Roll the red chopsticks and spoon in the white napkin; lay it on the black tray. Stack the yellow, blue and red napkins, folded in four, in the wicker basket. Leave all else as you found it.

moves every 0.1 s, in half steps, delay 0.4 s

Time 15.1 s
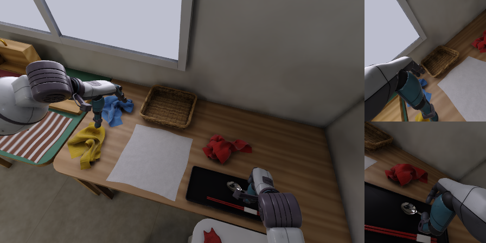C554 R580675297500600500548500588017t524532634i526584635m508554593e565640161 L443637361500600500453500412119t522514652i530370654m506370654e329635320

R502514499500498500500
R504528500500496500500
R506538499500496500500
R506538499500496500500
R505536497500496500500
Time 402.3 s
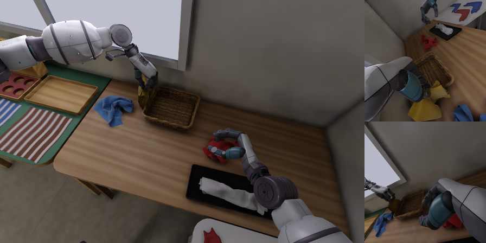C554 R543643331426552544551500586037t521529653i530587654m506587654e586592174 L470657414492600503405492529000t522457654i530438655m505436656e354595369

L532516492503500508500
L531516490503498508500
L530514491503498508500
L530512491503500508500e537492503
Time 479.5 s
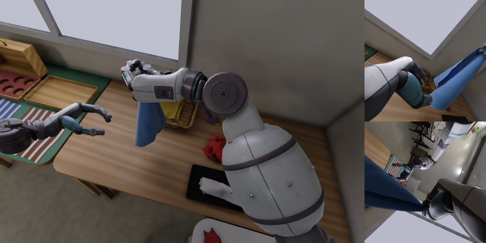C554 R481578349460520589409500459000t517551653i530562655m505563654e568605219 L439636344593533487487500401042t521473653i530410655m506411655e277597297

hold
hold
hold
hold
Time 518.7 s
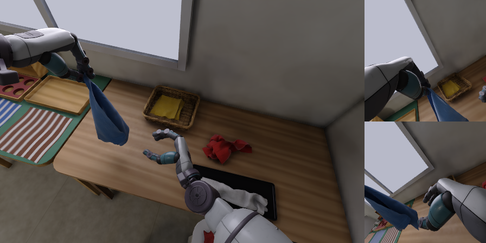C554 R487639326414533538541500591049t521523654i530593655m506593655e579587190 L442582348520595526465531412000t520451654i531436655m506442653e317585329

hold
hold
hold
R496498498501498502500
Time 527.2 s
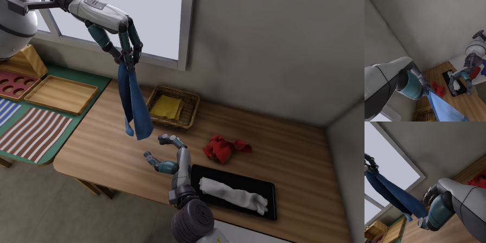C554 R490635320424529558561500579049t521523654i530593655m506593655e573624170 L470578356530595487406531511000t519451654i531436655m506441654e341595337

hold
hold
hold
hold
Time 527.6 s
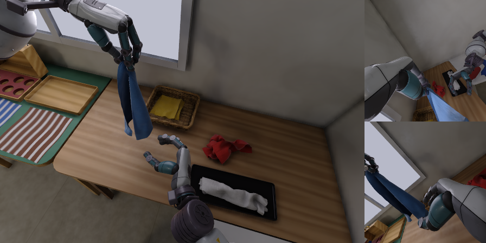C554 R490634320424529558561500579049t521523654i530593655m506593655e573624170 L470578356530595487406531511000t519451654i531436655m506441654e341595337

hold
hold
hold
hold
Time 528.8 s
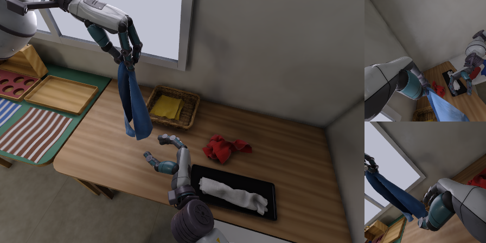C554 R490634320424529558561500579049t521523654i530593655m506593655e573624170 L470578356530595487406531511000t519451654i531436655m506441654e341595337

hold
hold
hold
R490502506t500505500i500497500m500497500
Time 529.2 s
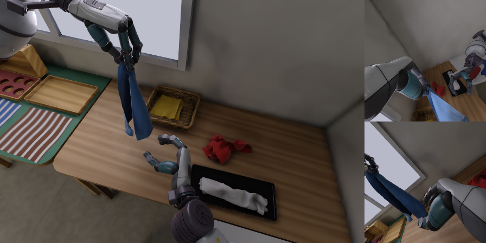C554 R490634320424529558561500579049t521523654i530593655m506593655e573624170 L470578356530595487406531511000t519451654i531436655m506441654e341595337

R481506514t500506500i500495500m500495500
R472508520i500495500
R470506521t500503500i500498500m500499500
R470506521t501508498i500496499m500498499
R470506523t500501500i500499500m499499500e488520538
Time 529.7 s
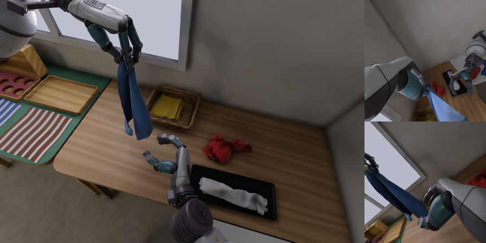C554 R489635321424529558561500579046t521525654i530592655m506591655e572625170 L470578356530595488406531511000t519451654i531436655m506441654e341595337

R468508524t500499500i500499500e486522539
R464508525e485524540
R464510525e482526539
R464508525e482526539
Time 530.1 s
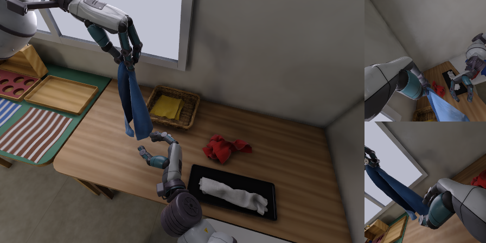C554 R483636325424529558561500579035t522532653i530587654m506588654e570630177 L470578356530595488406531511000t519451654i531436655m506441654e341594337

R465508524e481524538
R467508523e480522536
R470508521e481520533
R470508521e482520532
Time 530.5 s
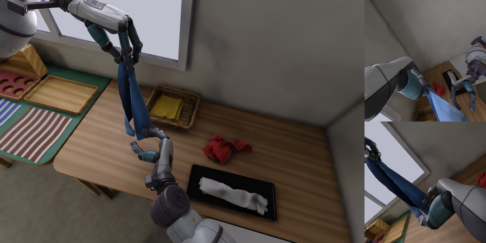C554 R475638331424529558561500579037t521530653i530587654m505587655e567635185 L470578356530595488406531511000t519451654i531436655m506441654e341595337

R472506520e483518529
R477504516e485514526
R485504509e491508515
R495502503
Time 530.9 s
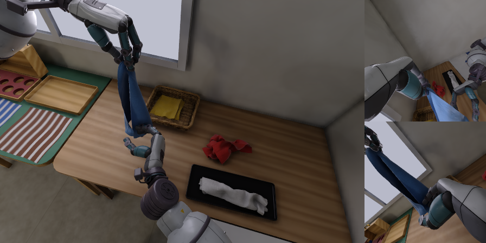C554 R468640335424529558561500579037t521530653i530587654m505587655e563639193 L470578356530595487406531511000t519451654i531436655m506441654e341594337

hold
hold
hold
hold
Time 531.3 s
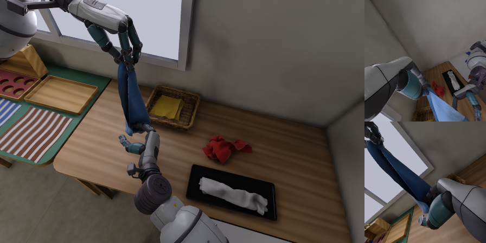C554 R464641338424529558561500579037t521530653i530587654m505587655e560642198 L470578356530595487406531511000t519451654i531436655m506441654e341595337

hold
hold
hold
hold
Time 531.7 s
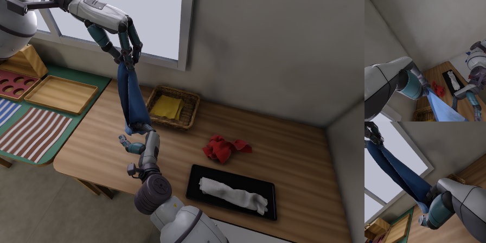C554 R464641338424529559561500579037t521530653i530587654m505587655e560642198 L470578356530595487406531511000t519451654i531436655m506441654e341595337

hold
hold
hold
hold
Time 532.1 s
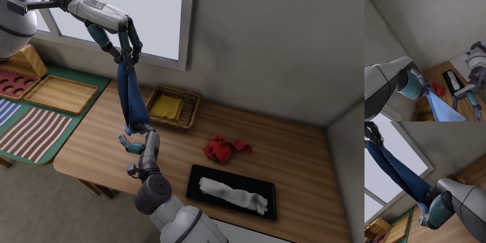C554 R464641338424529559561500579037t521530653i530587654m505587655e560642198 L470578356530595487406531511000t519451654i531436655m506441654e341595337

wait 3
R498500501t500501500i500499500m500498500
R497500502t500505500i500496500m500495500
R497502502i500495500
R497502502t500505500i500495500m500495500
Rt500504500i500495500m500495500
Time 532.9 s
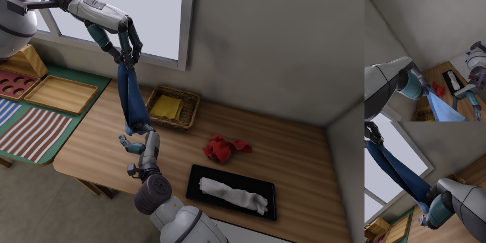C554 R464641338424529559561500579037t521530653i530587654m505587655e560642198 L470578356530595487406531511000t519451654i531436655m506441654e341595337

Rt500504500i500495500m500495500
Rt500504500i500495500m500495500
Rt500504500i500495500m500495500
Rt500504500i500495500m500495500
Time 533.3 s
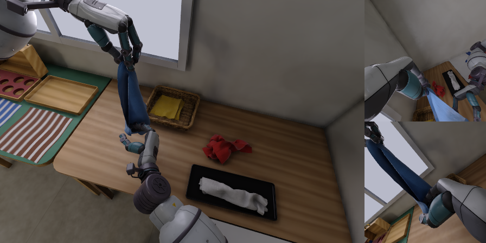C554 R464641339424529558561500579026t522535653i530581655m505582655e559643198 L470578356530595487406531511000t519451654i531436655m506441654e341595337

Rt500504500i500495500m500495500
Rt499504500i500495500m500495500
Rt499504500i500495500m500494500
Rt500505500i500495500m500494500
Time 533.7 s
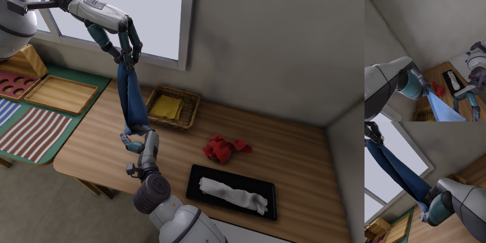C554 R464641339424529559561500579015t522540653i530575655m505575655e559643199 L470578356530595487406531511000t519451654i531436655m506441654e341595337

Rt500505500i500494500m500494500
Rt500505500i500494500m500494500
Rt500505500i500494500m500494500
Rt500506500i500494499
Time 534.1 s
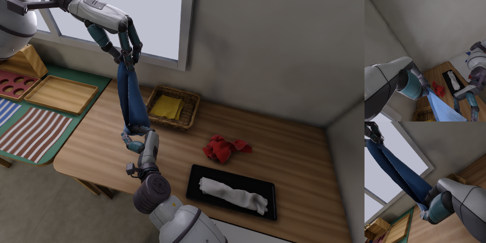C554 R464641339424529558561500579004t521544653i530569655m505569655e559643199 L470578356530595487406531511000t519451654i531436655m506441654e341595337

Rt500507499
Rt501509497i499493497m501497498
Rt502514495i499489496m501495497
Rt502519493i499486495m501494496
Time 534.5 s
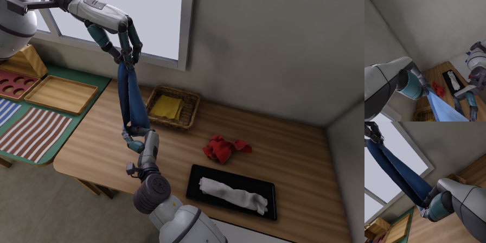C554 R464641339424529559561500579000t521547654i530565656m505562655e559643199 L470578356530595487406531511000t519451654i531436655m506441654e341595337

R510498494499498494500 L492500498499496503500
R524496485495496489500 L482500494499490503500
R531492478495494484500 L478500490499486503500e461490491
R533490477495494484500 L477504489498484501500e459488490
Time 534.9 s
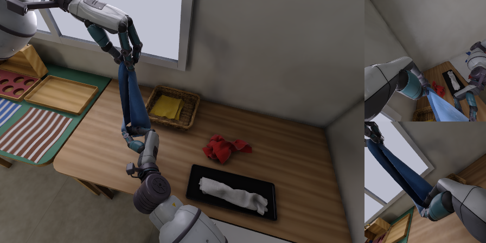C554 R464641339424529559561500579000t520548654i530564655m506561655e559643199 L470578356530595487406531511000t519451654i531436655m506441654e341595337

R533490477494494483500 L477504489498484501500e460494489
R534490479494494483500 L475506490499482503500
R534486479495492480500 L478504490499482503500
R536486478495492480500 L477508489499482503500
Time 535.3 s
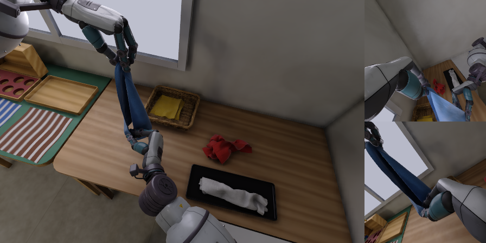C554 R468640335425536556559497581000t520548654i530563655m506561654e564636196 L467578355529595489405530503000t519451654i531436655m506441654e337594336

R536482478494492478500e530420484 L474508485499482503500
R535484476492492479500e527418483 L474510485498480504500
R535478476492490479500 L473512484498480504500
R537478477492490476500 L473516484498480504500
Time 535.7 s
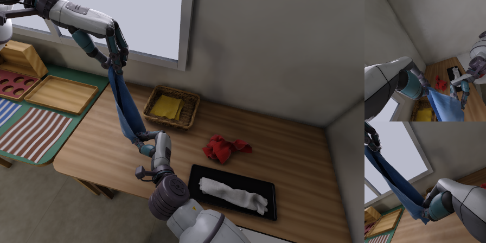C554 R476638331429548551554492584000t520548654i530563655m506561654e571623192 L462579353529595492404528491000t519451654i531436655m506441654e328592333

R537474477492490476500 L474520481499478503500
R536472478492492476500 L476522480499478503500
R534468479491492475500 L477522479498478504500
R532468480491490475500 L479524478498478504500
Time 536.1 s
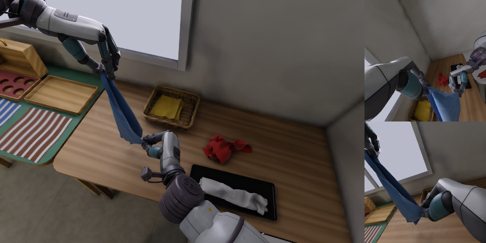C554 R483635325434561544548489587000t520548654i530563655m506561654e576607188 L456582349527596495406525477000t519451654i531436655m506441654e321591330

R532468480491490475500e506434487 L479526478498476504500
R531468481492490476500t503518494 L481528477499478503500e472492485
R529464482492492476500 L481528477499478503500
R526462484492492476500 L483526476498478504500
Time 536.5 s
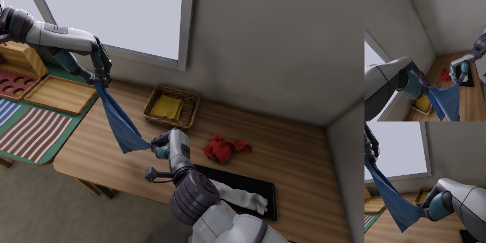C554 R491629320444574537540486590000t520548654i530563655m506561654e579594184 L451586345526597498411523461000t519451654i531436655m506441654e313591327

R523466484491492477500 L487530475498478504500
R520466487491492477500 L491528475499480503500
R519468488494492478500 L492528476499482503500
R514466489495492480500 L492528476498482504500
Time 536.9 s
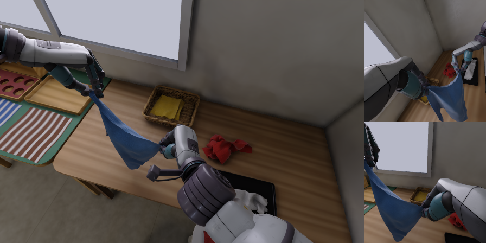C554 R498623316455584530532484593000t520548654i530563655m506561654e580581181 L447592340524597501418521447000t519451654i531436655m506441654e307589323

R512468488493492481500 L495526477498482504500
R511468491493492481500 L497526476500482504500
R511470491494494483500 L498526478500484504500
R509470492494494483500e495468508 L498526478499484503500
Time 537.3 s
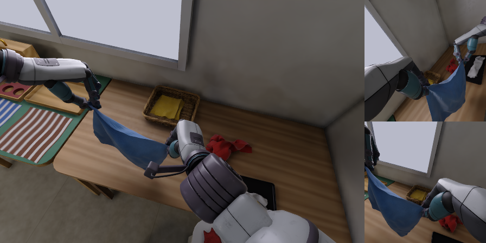C554 R502616313467592523524484596000t520548654i530563655m506561654e580574180 L445598335522598503426518435000t519451654i531436655m506441654e305590322

R507470493494494483500e497468507 L498524478499484503500
R506470494495494484500e495472510 L499524479499484503500
R504480495497496488500 L500516486499490503500
hold
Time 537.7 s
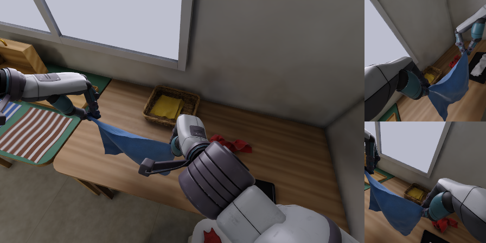C554 R505610310479596517517486598000t520548654i530563655m506561654e579569181 L444604330519598505434516426000t519451654i531436655m506441654e307591323

hold
L500500500
hold
hold
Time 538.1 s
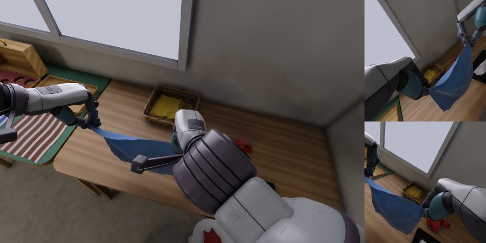C554 R507605309488598514512487598000t520548654i530563655m506561654e579563182 L444608327517598506441515420000t519451654i531436655m506441654e310592325

hold
hold
hold
hold
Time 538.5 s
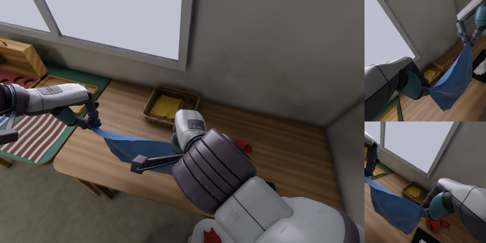C554 R507605309488598514512487598000t520548654i530563655m506561654e578563182 L444608327517598506441515421000t519451654i531436655m506441654e311593325

hold
hold
hold
hold
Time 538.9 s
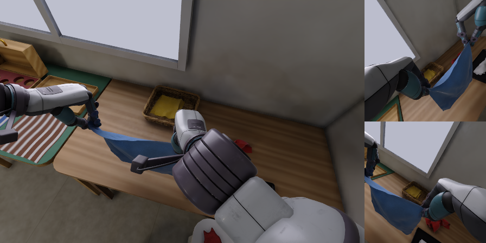C554 R507605309488598514512487598000t520548654i530563655m506561654e578563182 L444608327517598506441515421000t519451654i531436655m506441654e311593325

R498500485493498504500 L497500483493500500500
R496500467487494506500 L492502468485500502500
R496500460484492505500 L489502460480502503500
R494502459483492506500 L490502461480502503500
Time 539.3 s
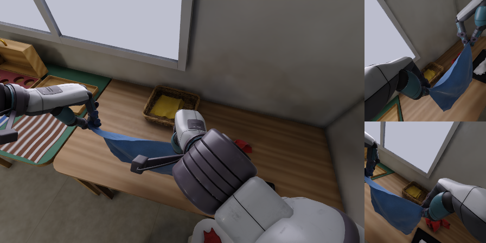C554 R507605309488598514512487598000t520548654i530563655m506561654e578563182 L444608327517598506441515421000t519451654i531436655m506441654e311593325

R493504462483494506500 L491506463482502504500e498494501
R494506464482494509500e500494486 L491508463482502504500e498492501
R494508464481492507500 L490506464480502503500
R493506462481492507500 L490506464480502503500
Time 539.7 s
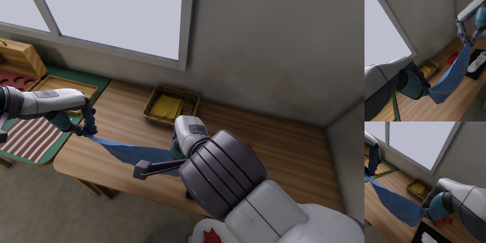C554 R506605302484599505509496600000t520548654i530563655m506561654e579563180 L442608320516599495440506420000t519451654i531436655m506441654e310592325

R490508461481494507500 L490510464480502505500
R491510463481496507500 L490512461480500505500
R490512461478498506500 L489512460478500506500
R488516458477498505500 L488516458478500506500
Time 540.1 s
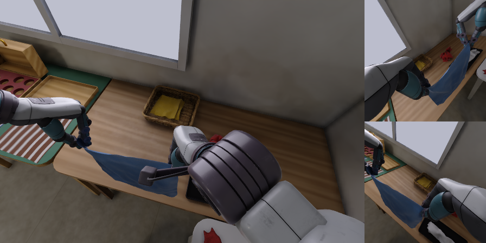C554 R504607294479598492503509600000t520549654i530563655m506561654e579562177 L440610312514597482439494421000t519451654i531436655m506441654e310591325

R487520456475498506500 L488520458475500506500
R488522458476500508500e498496501 L488524458475500506500
R491526463476500508500e499502506 L489526462476502508500
R493530469475500506500e500504512 L492530468476502508500
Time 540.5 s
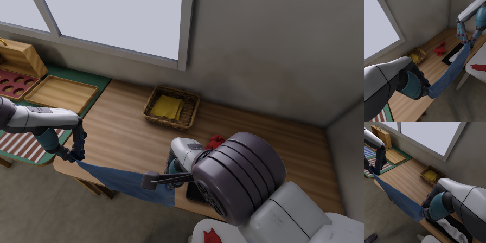C554 R502609285475594477500524597000t520549654i530563655m506561654e579563176 L438612303510594468440480423000t519451654i531436655m506441654e309592325

R495536480478500506500 L496536482478500506500
R497540492482500504500 L499540494482500504500
R499552498 L500552500
R500560504496500500500 L501560502496500500500
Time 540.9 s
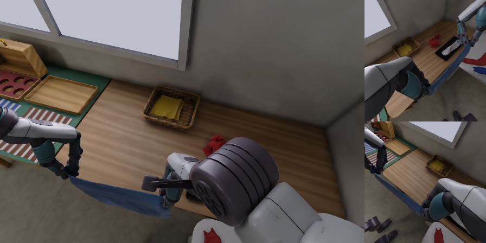C554 R499614275471588462498539592000t520549654i530563655m506561654e579563176 L435617293505588452441464428000t519451654i531436655m506441654e309594324

R502564503498500501500e501520509 L499564503498500501500
R501562506 L501562506e489518490
R504552510504500500500 L504552510504500500500
R504538518510500496500 L506538517510498496500
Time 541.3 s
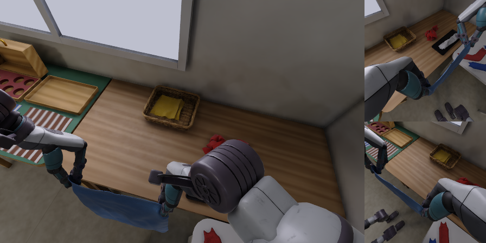C554 R499623273468582453497549587000t520549654i530563655m506561654e579566179 L435626291503582443442455432000t519451654i531436655m506441654e307599322

R508526532516500495500 L510526531516498495500
R512520546520500495500 L512520546520500495500
R516518556520500495500 L515518554522500494500
R516520561520500495500e499506517 L517518558519500493500
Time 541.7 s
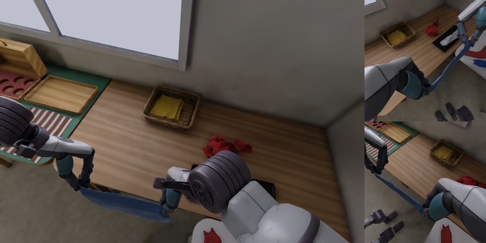C554 R499635275468583453497548588000t520549654i530563655m506561654e580570181 L435638293503583444442456432000t519451654i531436655m506441654e305603320

R515522559517500497500e498502520 L516520556516500495500
R514524553512500497500e498506523 L514524550512500497500
R513526548510500496500 L513526544510498496500
R512528546510502496500 L513526544510498496500
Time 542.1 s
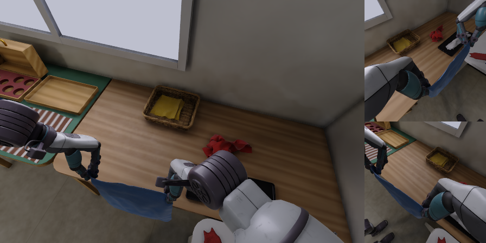C554 R502640286472589464498537593000t520549654i530563655m506561654e580573183 L438643303506589455440468427000t519451654i531436655m506441654e305605320

R514528545511502498500 L512526542508500497500
R511526545509500499500 L512524542508500497500
R513526544508500497500 L513524539508500497500
R512526542508500497500 L513524539508500497500
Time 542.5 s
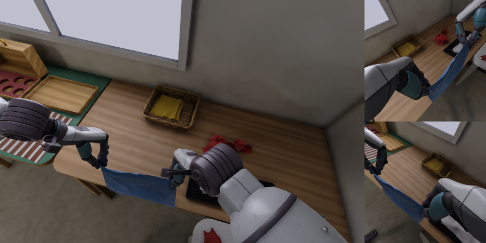C554 R505645297474592472499529596000t520549654i530563655m506561654e579575189 L441648314509592463440475424000t519451654i531436655m506441654e306607320

R511526540508500497500e496508521 L511524540508500497500
R511524540508500497500e494506525 L510522539e505504504
R511520540506500499500e494508525 L510522539506498499500
R511520540506500499500e495510522 L511518538
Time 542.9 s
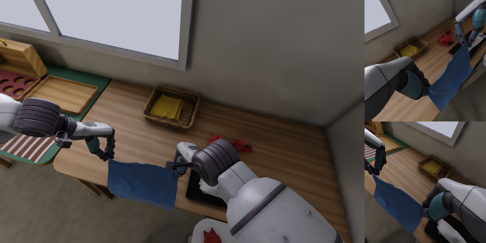C554 R508651307475594477500524597000t520549654i530563655m506561654e578578194 L444654323510594468439480423000t519451654i531436655m506441654e307609320

R511522538 L510520536505500497500
R510522536503500498500 L510518536505500497500
R509520537506502499500 L510516536506500499500
R509518537506502499500 L510518536504500500500
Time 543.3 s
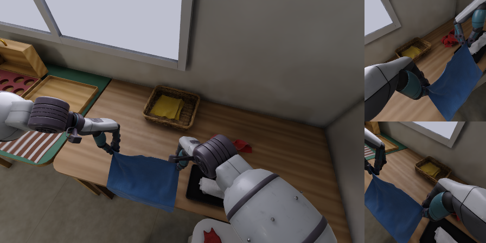C554 R510656316476595481500519598000t520549654i530563655m506561654e577580199 L446658332511595472439484422000t519451654i531436655m506441654e309611320

R510518536506500499500 L511518533504500500500
R510518536 L509516534505500497500
R509518534504500500500e491506524 L509516534505500497500
R508516532506500499500 L508516532
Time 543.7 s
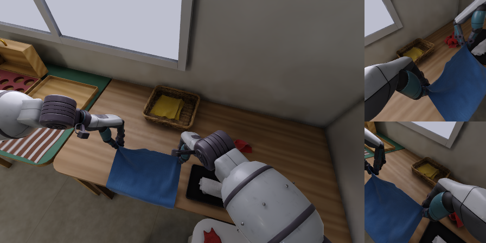C554 R512660324477596484501516599000t520549654i530563655m506561654e575583205 L448662339512596475439487422000t519451654i531436655m506441654e310613321

R505510520503500498500 L507510519
hold
L500498500503500501500
hold
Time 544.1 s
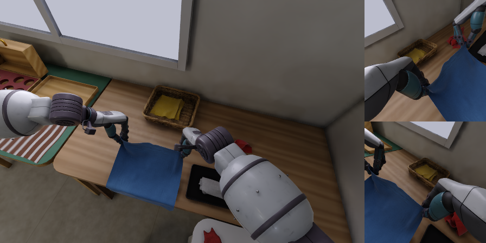C554 R514664331477597487500513599000t520549654i530563655m506561654e574585210 L450666347513597477439490422000t519451654i531436655m506441654e312615321

hold
R503502508502500499500 L503502508
R506506517 L505504516502500499500
R506506522502500499500 L506504522
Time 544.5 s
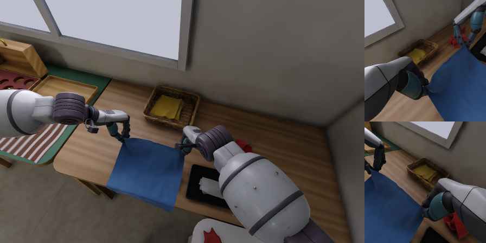C554 R515665333478597488500513599000t520549654i530563655m506561654e573586211 L451667349513597478439490422000t519451654i531436655m506441654e314616322

R506506522 L506506525502498499500
R508506524503502501500 L506506525503498498500e508498505
R509508525504502500500 L508506524504500500500
R507508526 L507504526504500500500
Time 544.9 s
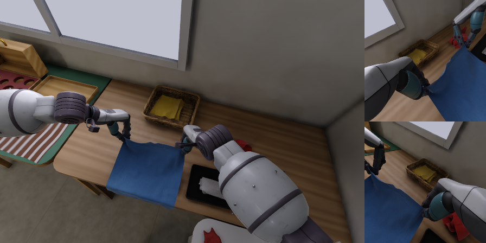C554 R516666335479597489500512599000t520549654i530563655m506561654e573586212 L452667351513597479439491421000t519451654i531436655m506441654e314616322

R506506529503500498500 L508506528
R509506530504500500500e491500520 L508508528503500498500
R509506530504500500500 L508508528
R509506530504500500500 L506508529504500500500
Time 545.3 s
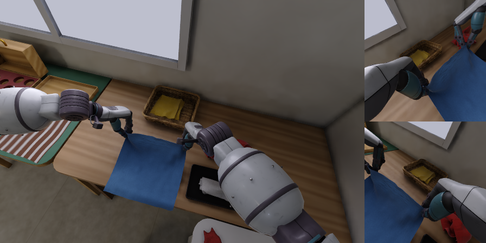C554 R517667340479597491501510600000t520549654i530563655m506561654e571588215 L453668356513597481439493421000t519451654i531436655m506441654e316616323

R508510528503500498500 L506508529
R510508527503500498500 L508506528504500500500
R507508526503500498500 L509506525
R506506525 L508506524503500498500
